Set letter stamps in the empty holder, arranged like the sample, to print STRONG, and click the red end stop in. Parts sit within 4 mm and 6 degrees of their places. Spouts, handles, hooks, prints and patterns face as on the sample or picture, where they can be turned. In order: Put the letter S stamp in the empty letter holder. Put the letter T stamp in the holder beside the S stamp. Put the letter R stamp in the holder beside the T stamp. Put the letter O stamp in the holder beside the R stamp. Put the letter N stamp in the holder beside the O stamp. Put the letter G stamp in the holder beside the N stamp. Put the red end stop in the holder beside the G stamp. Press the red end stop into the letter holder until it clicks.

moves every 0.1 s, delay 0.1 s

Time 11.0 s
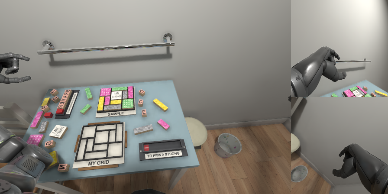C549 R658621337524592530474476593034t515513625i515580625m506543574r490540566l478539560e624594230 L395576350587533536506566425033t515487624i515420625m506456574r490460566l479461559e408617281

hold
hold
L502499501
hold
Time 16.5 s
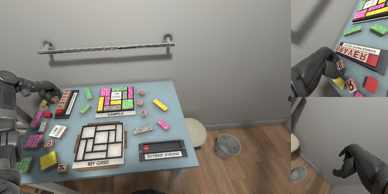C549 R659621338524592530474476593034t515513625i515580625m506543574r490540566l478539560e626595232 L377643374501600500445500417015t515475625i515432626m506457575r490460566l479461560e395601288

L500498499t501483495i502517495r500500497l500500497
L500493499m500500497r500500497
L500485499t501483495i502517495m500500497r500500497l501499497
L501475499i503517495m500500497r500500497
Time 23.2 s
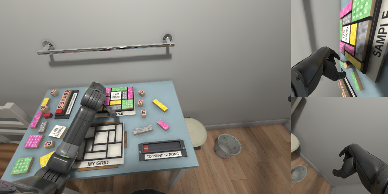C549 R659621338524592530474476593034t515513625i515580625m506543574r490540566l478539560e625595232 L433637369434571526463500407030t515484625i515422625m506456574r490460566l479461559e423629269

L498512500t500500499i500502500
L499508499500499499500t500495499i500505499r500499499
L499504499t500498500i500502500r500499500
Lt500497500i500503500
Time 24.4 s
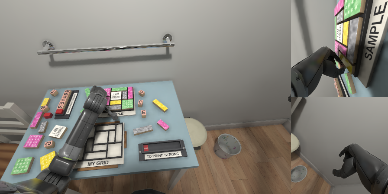C549 R659621338524592530474476593034t515513625i515580625m506543574r490540566l478539560e625595232 L432643369434571525465500406009t515470624i515436625m506456574r490459566l478461560e424630268

L499498500r500500497
L499493500m500500497r500500497l501500497
L499486500i503515495m500500497r500500497
L499478499t502485495m500500497r500500497l501499497
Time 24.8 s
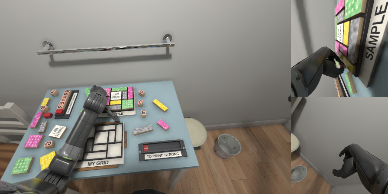C549 R659621338524592530474476593034t515513625i515580625m506543574r490540566l478539560e625595232 L432642369434571525465500406007t515468624i515437625m506456571r490460563l479461557e424630268

L498474497m500500497r500500497
L494476492499499497500m500500497l500500498
L489481486497497493500m500500497r500499497l500500498
L486487483496495489500
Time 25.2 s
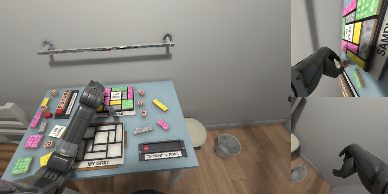C549 R659621338524592530474476593034t515513625i515580625m506543574r490540566l478539560e625595232 L431633368435572524466500406007t515468624i516437625m506456567r490460559l479460554e423629271

L485490483495494486500m500500497l500499499
L486492483495494484500
L486494484496494483500m500499498r500499499l500499499
L487496485496494483500
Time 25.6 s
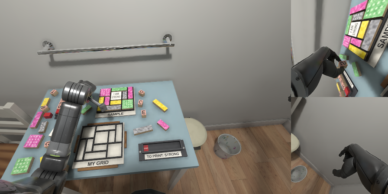C549 R659621338524592530474476593034t515513625i515580625m506543574r490540566l478539560e625595232 L426629361448584515473500404007t515468624i516437625m506456564r490459557l479460552e422629270

L487497485496493484500
L487499486496493484500r499499499l500499499
L488500487497494484500
L489500488497494483500
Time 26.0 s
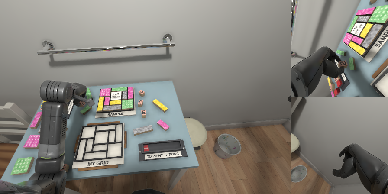C549 R659621338524592530474476593034t515513625i515580625m506543574r490540566l478539560e625595232 L422628354469595506482500402007t515468624i516437625m506455563r490458556l478459551e423629268

L489500488498494483500
L489501489498494484500
L489502490498494484500
L490502491498493483500
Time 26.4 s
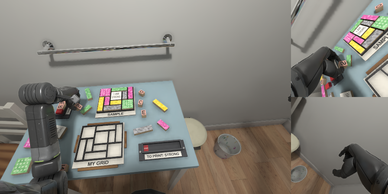C549 R659621338524592530474476593034t515513625i515580625m506543574r490540566l478539560e625595232 L419629350489599502489501401007t515468624i516437625m506455563r490457556l478458551e424630267

L491502491499493483500
L491502491500494484500
L492503491500494484500
L492504492500494483500t503485495i501515495r500499500
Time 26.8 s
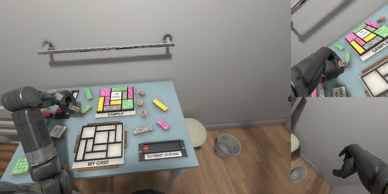C549 R659621338524592530474476593034t515513625i515580625m506543574r490540566l478539560e625595232 L416630346515599500499500400007t515468624i516437625m506455563r490457556l478458551e427631266

L492504493501494483500
L493505494501494484500e505503496
L494505494501494484500e500503491
L494506494502494484500e500503490
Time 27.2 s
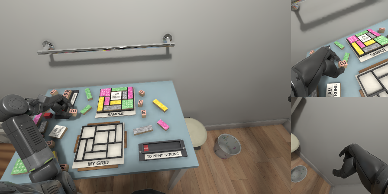C549 R659621338524592530474476593034t515513625i515580625m506543574r490540566l478539560e625595232 L414631343539592504508500400007t516468624i515437625m506455563r490457556l478458551e430632265

L494506494502494484500e501502489
L495506495502494483500e500502486
L495506496503494484500e497502484
L497507497503494486500e496502483
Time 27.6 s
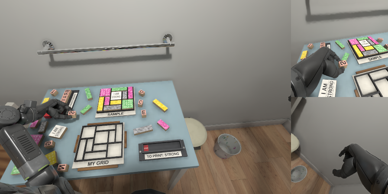C549 R659620338524592531474476593034t515513625i515580625m506543574r490540566l478539560e626595232 L413633341558581510517500401007t516468624i515437625m506455563r490457556l478458551e430633261

L498506498502496490500e495501484
L499503499501498494500e496500490
hold
hold
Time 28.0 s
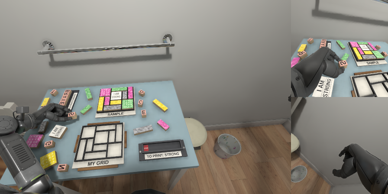C549 R659621338524592531474476593034t515513625i515580625m506543574r490540566l478539560e626595232 L412635340569570516522500403007t516468624i515437625m506455563r490457556l478458551e428634255

hold
Lt500485495
L499501500
L501506499502500502500
L502512498504500503500
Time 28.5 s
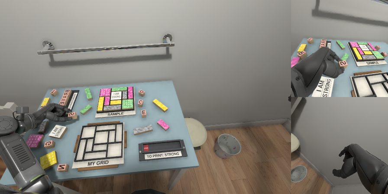C549 R659621338524592531474476593034t515513625i515580625m506543574r490540566l478539560e626595232 L412636340569570516522500403007t516468624i515437625m506455563r490457556l478458551e428634255

L502515498
L500514499
L499512500
L499509500
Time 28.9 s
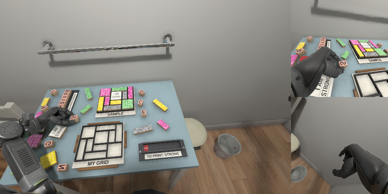C549 R659621338524592531474476593034t515513625i515580625m506543574r490540566l478539560e625595232 L413642340568571518522504403007t515468624i515437625m506455563r490457556l478458551e431635252

L500506500
L500504500
hold
hold
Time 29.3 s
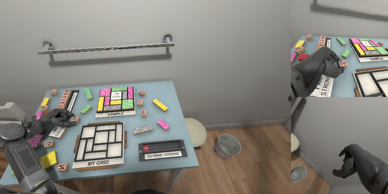C549 R659621338524592531474476593034t515513625i515580625m506543574r490540566l478539560e625595232 L413644340568571518522504403007t515468624i515437625m506455563r490457556l478458551e432635251

hold
Lt500492498i501508498
L500500500t499500500i500501500
Lt500501500i500499500
Lt500501500i500498500
L499500500t500502500i500498500
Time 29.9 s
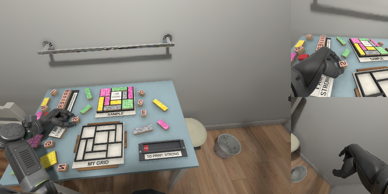C549 R659621338524592531474476593034t515513625i515580625m506543574r490540566l478539560e626595232 L413644340568571518522504403009t515470624i515435625m506455563r490457556l478458551e432635251

Lt500503500i500498500
L499499500t500510500i500492500m500501504r500502503l500501503
L500496500t500515500i500486500m500501506r500501503
L500492500i500488500m500500506r500502507l501502506
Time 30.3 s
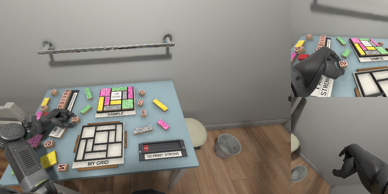C549 R659621338524592531474476593034t515513625i515580625m506543574r490540566l478539560e626595232 L413644340568571518522504403018t515476624i515429625m506456565r490458557l478459552e432635251

L500488500t500508500m500500506r500500504l501501503
L499485500m500500505r500501503
L499483500500500501500m500501504r500500502l500500502
L500485501500503502500m500500503
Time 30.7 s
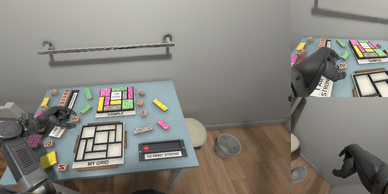C549 R659621338524592531474476593034t515513625i515580625m506543574r490540566l478539560e625595232 L413639340567571519522504403033t515486624i515420625m506456572r490459562l479460556e430635252

L501488502499508504500r500500502
L501492502499513505500m500500501r500500502l500500502
L501496502499515507500
L501498502499516508500r500501501
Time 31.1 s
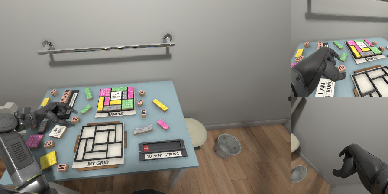C549 R659621338524592531474476593034t515513625i515580625m506543574r490540566l478539560e625595232 L413635340565576509510504401033t515487624i515420625m506456574r490459565l478461558e425633254

L501498502499517508500r500501501l501500501e481491513
L501498503500517508500
L501498502501517508500
L501498501501517508500
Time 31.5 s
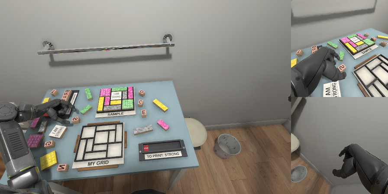C549 R659621338524592531474476593034t515513625i515580625m506543574r490540566l478539560e626595232 L413635340556583494485503401033t515487624i515420625m506456574r490460566l479461560e417629259

L501498501501517508500e478488506
L502498502502516508500e475486502
L502498501503516508500
L502498501503517508500
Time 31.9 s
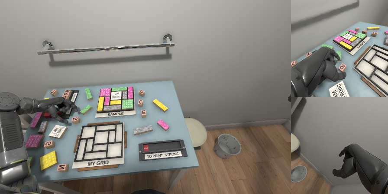C549 R659621338524592530474476593034t515513625i515580625m506543574r490540566l478539560e626595232 L414635340543589484462502408033t515487624i515420625m506456574r490460566l479461560e408624261

L502499501503517507500e483488505
L502499501504516507500e479485502
L502499500504516507500
L502498500504516507500
